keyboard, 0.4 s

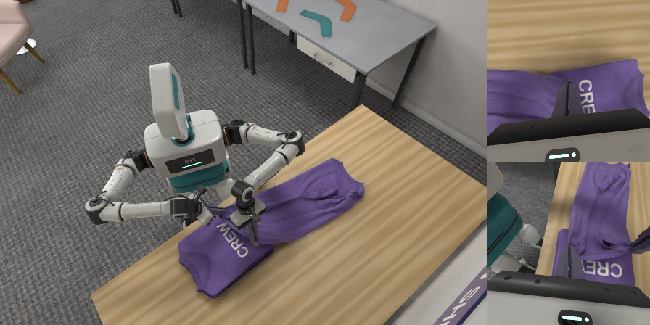R -195 1182 588, 45 83 33, 61 -1 -79, 4. L -58 1182 467, 10 96 -27, -80 -9 -60, 4. Base. Camera 2097, -7 82 57, 100 8 0

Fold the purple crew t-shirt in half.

R> a40 r16 s9 k2 j2 x2 L> a39 r16 s9 i1 j1 x2
